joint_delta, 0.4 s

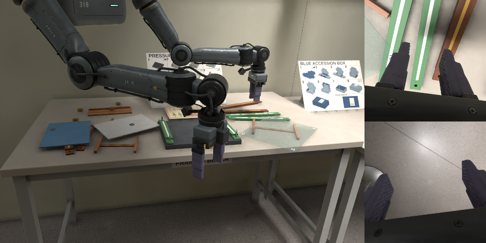R joints 34 -6 -8 59 -10 -93 22, 609 -134 98, 1 0 -100, 5 100 0, 94. L joints 24 16 28 67 19 -96 -8, 489 566 97, 1 -1 -100, -68 73 -1, 41. Torso joints 559. Base. Camera 902 -735 485, -50 79 -37, 84 54 3

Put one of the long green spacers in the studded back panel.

R500500500501500500500500 L500498498487500516503500 B500500500
